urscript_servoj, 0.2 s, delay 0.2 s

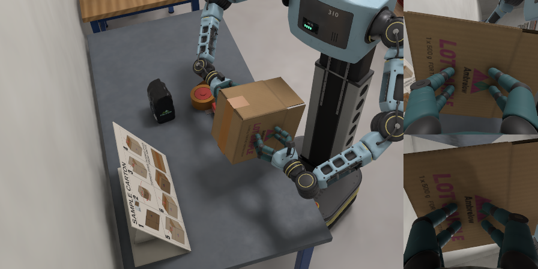R joints 12 64 -49 102 -11 47 -41, 408 -126 1022, 23 97 -1, -97 23 -12, 42, tips 18 -30 130, 19 27 130, -19 27 130, -19 -26 129. L joints 42 30 -56 60 143 -85 -22, 458 54 1021, -31 -95 -2, -94 31 -12, 58, tips 19 38 131, 19 -36 132, -19 -39 131, -19 43 131. Torso joints 809. Base. Camera 1220 618 2192, -41 -49 -77, -70 71 -7
servoj([0.2163, 1.1186, -0.8524, 1.7883, -0.1945, 0.8241, -0.7158]) # right
rq_move(160) # right
set_thumb([0.018, -0.030, 0.130]) # right
set_index([0.019, 0.027, 0.130]) # right
set_middle([-0.019, 0.027, 0.130]) # right
set_ring([-0.019, -0.026, 0.129]) # right
servoj([0.7393, 0.5267, -0.9841, 1.0407, 2.4921, -1.4920, -0.3898]) # left
rq_move(123) # left
set_thumb([0.019, 0.038, 0.131]) # left
set_index([0.019, -0.036, 0.132]) # left
set_middle([-0.019, -0.039, 0.131]) # left
set_ring([-0.019, 0.043, 0.131]) # left
set_torso([0.809])
set_base([0.000, 0.000, 0.0000])

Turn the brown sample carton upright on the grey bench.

servoj([0.1997, 1.1407, -0.8741, 1.8328, -0.0603, 0.6795, -0.4897]) # right
rq_move(131) # right
set_thumb([0.018, -0.035, 0.131]) # right
set_index([0.019, 0.035, 0.131]) # right
set_middle([-0.019, 0.035, 0.131]) # right
set_ring([-0.019, -0.035, 0.131]) # right
servoj([0.6674, 0.5541, -0.9359, 1.1457, 2.4830, -1.3130, -0.0278]) # left
rq_move(164) # left
set_thumb([0.019, 0.031, 0.130]) # left
set_index([0.019, -0.027, 0.130]) # left
set_middle([-0.019, -0.027, 0.130]) # left
set_ring([-0.019, 0.027, 0.130]) # left
set_base([0.000, 0.000, 0.0001])
